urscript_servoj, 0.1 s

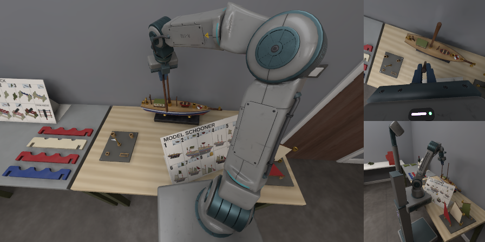R joints 34 23 66 97 148 -56 28, 576 152 419, 33 8 -94, 22 -97 0, 10. Torso joints 595. Base. Head -7 51. Camera -1 140 801, 62 -8 -78, -13 -99 0
servoj([0.5850, 0.4068, 1.1555, 1.6905, 2.5865, -0.9839, 0.4929])
rq_move(232)
set_torso([0.595])
set_base([0.000, 0.000, 0.0000])
set_head([-0.1295, 0.8892])

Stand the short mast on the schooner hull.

servoj([0.6480, 0.4178, 1.1197, 1.6650, 2.5879, -0.9888, 0.4820])
rq_move(255)
set_base([0.000, 0.000, -0.0003])
set_head([-0.1294, 0.8872])
